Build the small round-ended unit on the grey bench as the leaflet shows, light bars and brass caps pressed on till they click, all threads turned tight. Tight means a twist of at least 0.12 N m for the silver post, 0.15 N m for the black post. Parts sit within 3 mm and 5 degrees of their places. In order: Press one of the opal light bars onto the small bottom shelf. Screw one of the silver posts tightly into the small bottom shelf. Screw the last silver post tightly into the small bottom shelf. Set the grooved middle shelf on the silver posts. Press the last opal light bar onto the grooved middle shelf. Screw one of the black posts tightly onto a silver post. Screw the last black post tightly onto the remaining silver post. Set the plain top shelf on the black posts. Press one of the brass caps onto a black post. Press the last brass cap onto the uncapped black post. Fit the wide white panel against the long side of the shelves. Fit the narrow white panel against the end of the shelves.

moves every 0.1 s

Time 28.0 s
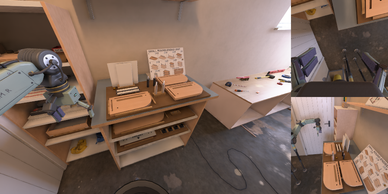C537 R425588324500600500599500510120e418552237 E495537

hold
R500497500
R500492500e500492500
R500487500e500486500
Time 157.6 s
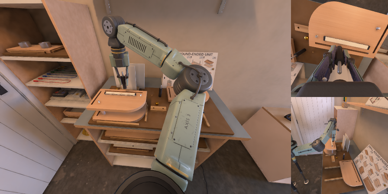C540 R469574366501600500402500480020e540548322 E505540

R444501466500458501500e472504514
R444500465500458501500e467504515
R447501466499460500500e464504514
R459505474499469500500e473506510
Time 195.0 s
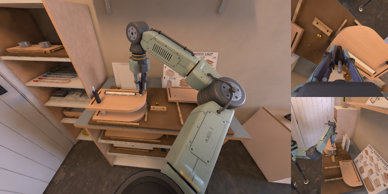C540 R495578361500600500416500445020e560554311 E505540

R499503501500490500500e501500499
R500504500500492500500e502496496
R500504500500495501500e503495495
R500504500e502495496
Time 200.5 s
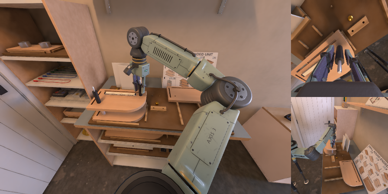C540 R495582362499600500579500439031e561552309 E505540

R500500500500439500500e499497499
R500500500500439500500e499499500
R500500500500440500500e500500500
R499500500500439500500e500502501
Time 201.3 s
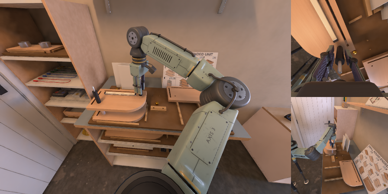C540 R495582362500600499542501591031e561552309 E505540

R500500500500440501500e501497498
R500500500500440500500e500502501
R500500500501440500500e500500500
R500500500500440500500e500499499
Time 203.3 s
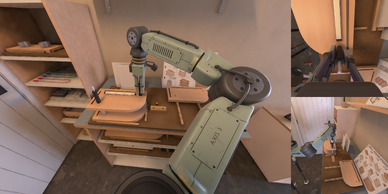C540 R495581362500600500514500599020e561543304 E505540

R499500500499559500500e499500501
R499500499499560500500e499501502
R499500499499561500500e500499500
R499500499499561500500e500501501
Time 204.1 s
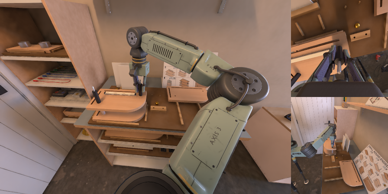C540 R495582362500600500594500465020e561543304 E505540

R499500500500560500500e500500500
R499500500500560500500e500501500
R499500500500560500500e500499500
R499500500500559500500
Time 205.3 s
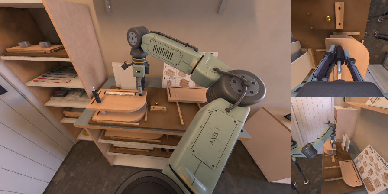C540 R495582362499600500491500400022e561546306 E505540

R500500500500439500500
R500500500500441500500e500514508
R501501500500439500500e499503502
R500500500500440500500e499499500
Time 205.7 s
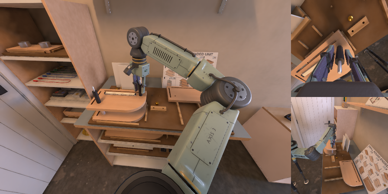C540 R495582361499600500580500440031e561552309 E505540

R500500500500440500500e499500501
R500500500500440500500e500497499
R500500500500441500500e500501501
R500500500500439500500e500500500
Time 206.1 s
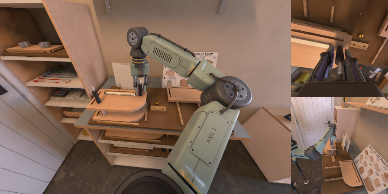C540 R495582362500600499599500512031e561552309 E505540

R500500500500438500500e500502501
R500500500501440500500e500497498
R499500500500441501500e500501500
R500500500500440500500e500499499
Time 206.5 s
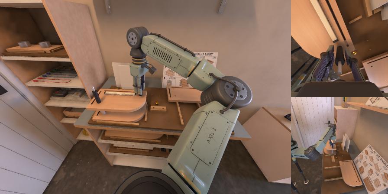C540 R495582362500600500552500586031e561552309 E505540

R500500500500440500500e500500500
R500500500500439500500e500498499
R500500500500441501500e500501501
R500500500500440500500e501501500
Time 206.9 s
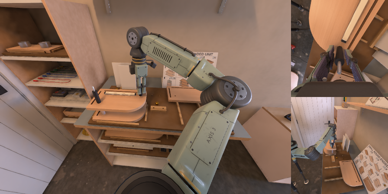C540 R495582362500600499465501594031e561552309 E505540

R500500500500440500500e500498499
R500500500500439500500e500499499
R500500500500440501500e501500499
R500500500500440501500e501502500
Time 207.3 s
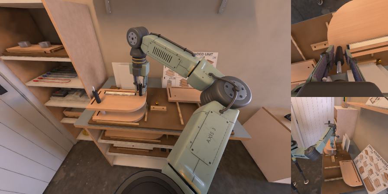C540 R495582362500600499402500521031e561551309 E505540

R500500500501449500469
R500500500500489500500e500501501
R500500500500534500500
R501500500500556500500e500480489
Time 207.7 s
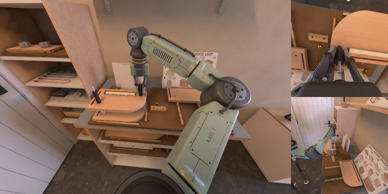C540 R495582362500600500400500504021e561551309 E505540

R500500500500559500500e498477487
R500500500500561500500
R500500500500561499500e498488494
R500500499499561499500e499496499
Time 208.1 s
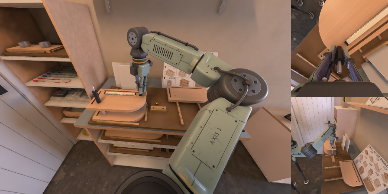C540 R495582362499600500430500572020e561543304 E505540

R500500499499562500500e499499500
R500500499499560500500e500502501
R499500499499561500500
R499500499499560500500e499500501
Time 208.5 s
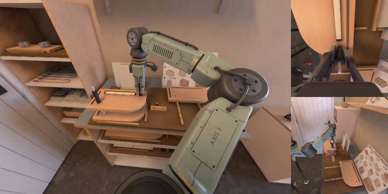C540 R495582362500600500525500597020e561542304 E505540

R499500499499559500500e500501501
R499500500499561500500e500501501
R499500499499560500500e500504503
R499500499500559500500e500502501
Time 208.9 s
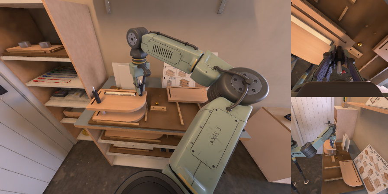C540 R495582362500600500591500541020e561543304 E505540

R499500500500560501500e500501500
R499500500500561501500e500501501
R499500500500560500500e500499500
R499500500500560500500e501501500
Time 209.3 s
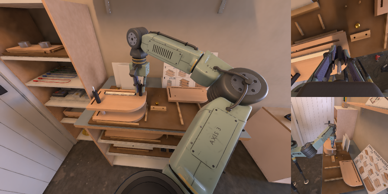C540 R495582362500600500590500456020e561543304 E505540

R499500500500561500500e500498498
R499500500500561500500e500500500
R499500500500560500500e500499500
R499500500500560500500e500499500
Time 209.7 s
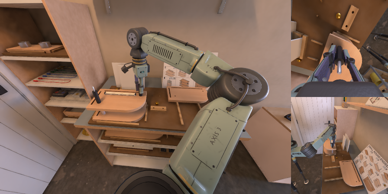C540 R495582362500600500533500405020e561543304 E505540

R499500500500557500500
R499500500500536500500
hold
hold
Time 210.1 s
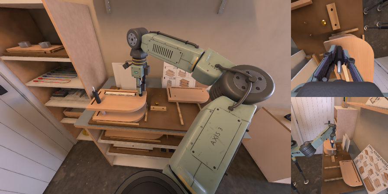C540 R495582362500600500468500405020e560541303 E505540

hold
R500500500500475500511
R500500500500450500500
R500500500500439500500e502522513
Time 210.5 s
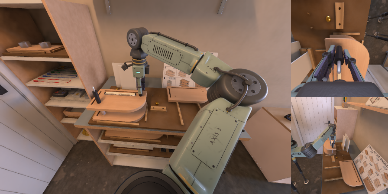C540 R495582362500600500491500400024e561545305 E505540

R500500500500440500500
R500500500500441500500e500520511
R500500500500440500500e499508505
R500500500500440500500e499501501
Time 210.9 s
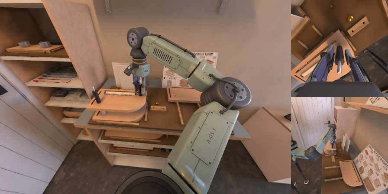C540 R495582361499600500580500440031e562552309 E505540

R500500500500440500500e499497499
R500500500500439500500e499500501
R500500500500439500500e500499500
R500500500500439500500e500499500
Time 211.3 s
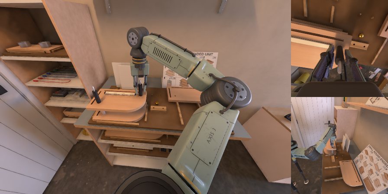C540 R495582362500600500599500512031e561552309 E505540

R500500500500439500500e500499500
R500500500500440500500e500500500
R500500500500440500500e500501500
R500500500500440500500e500501500
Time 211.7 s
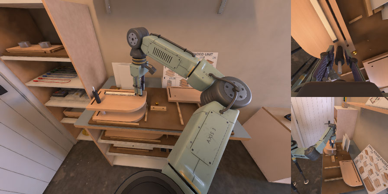C540 R495582361500600499542501591031e561552309 E505540

R500500500500440501500e500501501
R500500500500440501500e500498499
R500500500501440500500e500501500
R500500500501439500500e500500500
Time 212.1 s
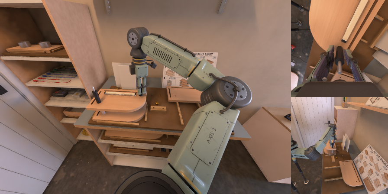C540 R495582362500600500455500589031e561552309 E505540

R499500500500440500500e500501501
R500500500500440500500e500497499
R500500500500440500500e500502501
R500500500500439500500e500499499
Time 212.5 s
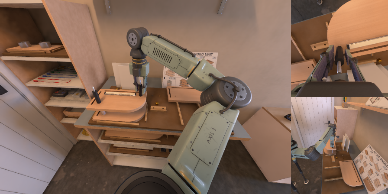C540 R495582362500600500402500521031e561552309 E505540

R500500500500449501469e500501500
R500500500500489500500
R500500500500533500500e500487493
R500500500500556500500
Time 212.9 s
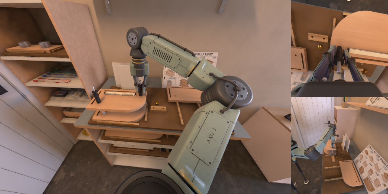C540 R495582362500600500400500503021e561550308 E505540

R500500500500561500500e498477487
R500500500500560500500e498482490
R500500499500560500500e499492495
R500500500499560500500e500502501
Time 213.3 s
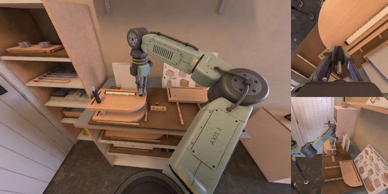C540 R495582362500600500432500573020e561543304 E505540

R500500500499560500500e499500501
R499500499499561500500e499500501
R499500499500560499500e500501501
R499500499499560500500
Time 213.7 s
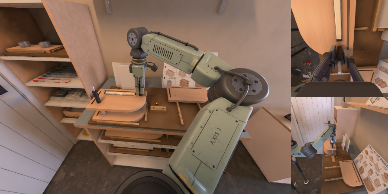C540 R495582362500600500513500599020e561543304 E505540

R499500499499561500500e500501501
R499500499499561500500
R499500500499560500500e499501501
R499500500500560500500e501506503
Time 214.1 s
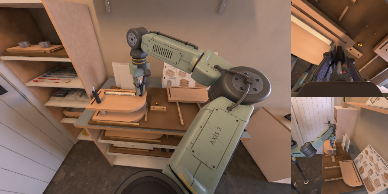C540 R495582362500600500591500542020e561542304 E505540

R499500500500560500500e501502501
R499500500500560500500e501502501
R499500500500560500500e500500500
R499500500500560500500e500499499
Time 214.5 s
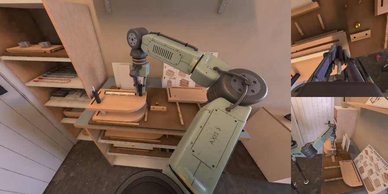C540 R495582362500600500590500456020e561543304 E505540

R499500500500561500500e500500500
R499500500500559500500e499498499
R499500500500559500500e499500501
R499500500500561500500
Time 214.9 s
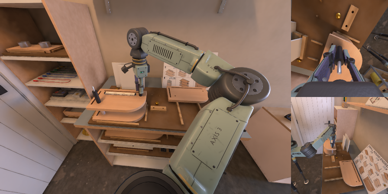C540 R495582362500600500521500402020e561543304 E505540

R499500500500556500500
R499500500500536500500
R499500500500514500500
hold
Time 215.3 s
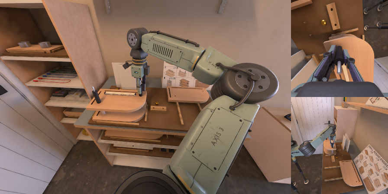C540 R495583361500600500468500405020e560539302 E505540

hold
R499499500500474500511
R499499500500450500500
R499500500500440500500e503523514
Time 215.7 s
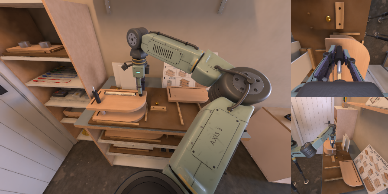C540 R494582361500600500502500400024e561544304 E505540

R500500500500440500500
R500500500500438500500e500521512
R501501501500440500500e499515509
R501500501500439500500e499505504
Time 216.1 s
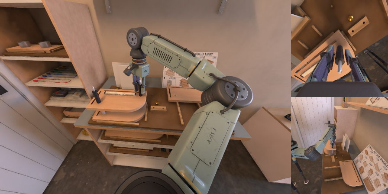C540 R494582361500600500573500431031e562552309 E505540

R500499500500440500500e499497500
R500500500500439500500e499499500
R500500500500440500500e500500500
R500500500500440500500e500502501
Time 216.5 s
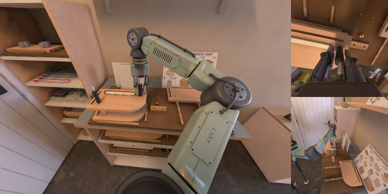C540 R495582362500600499597501523031e561552309 E505540

R500500499500439500500e500497498
R500501500500439500500e500502501
R500500500500440500500e500499500
R499500500500439500500e500500500
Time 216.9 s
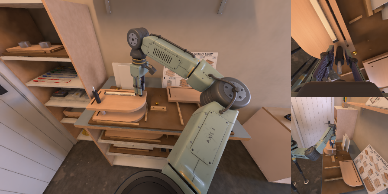C540 R495583362500600499552501586031e561552309 E505540

R500500500500440500500e500497498
R500500500500440501500e500502501
R500500500500440501500e501500499
R500500500500439500500e500502501
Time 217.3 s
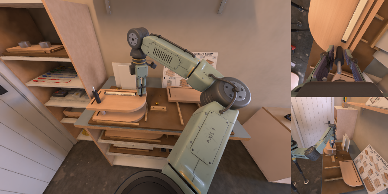C540 R495582362499600499467501594031e561552309 E505540

R500499500501439500500e500499500
R500500500500441501500e500498499
R500500500500440500500e500499499
R500500500500440500500e500502501
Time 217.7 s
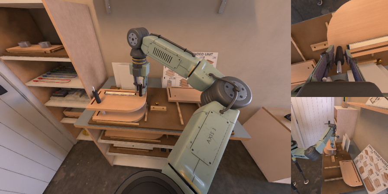C540 R495582362500600499405500532031e561552309 E505540

R500500500500448500469e500498499
R500500500500489500500
R500500500500534500500e500484491
R500500500500556500500e500478487
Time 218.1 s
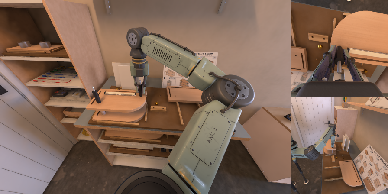C540 R495582362500600499400500502021e561549307 E505540

R500500500500561500500
R500500500500561500500e499490494
R500500500500560499500e500500500
R500500500500561499500
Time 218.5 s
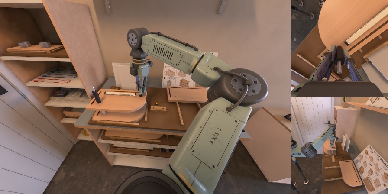C540 R495583362500600500439500579020e561544305 E505540

R500500500500561500500e500501501
R500500500500560500500
R499500500499561500500e499501501
R499500500500562500500e500502501
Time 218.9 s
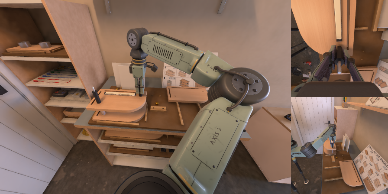C540 R495583362500600500524500597020e561543304 E505540

R499500500500560500500e500500500
R499500500500561500500e500501501
R499500500500560500500
R499500500500561500500e500500500
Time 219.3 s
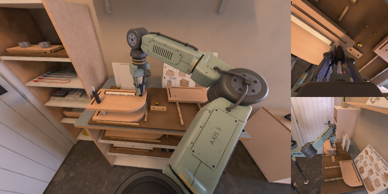C540 R495583362500600500591500542020e561543304 E505540

R499500500500560500500e501506503
R499500500500560500500
R499500500500561500500e500501500
R499500500500560500500e500501500
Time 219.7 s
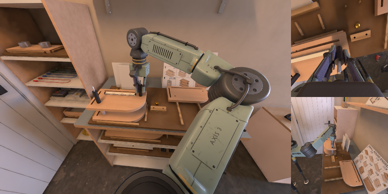C540 R495583362500600500594500466020e561543304 E505540

R499500500500561500500e500501501
R499500500500561500500e500500500
R499500500500561500500e500499500
R499500500500560500500
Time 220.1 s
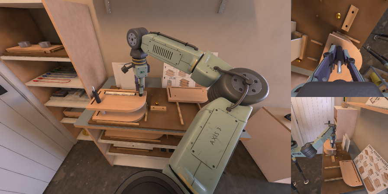C540 R495583361500600500522500402020e561543304 E505540

R499500500500557500500
R499500500500537500500e498493496
R500500500500482500500e501506503
hold
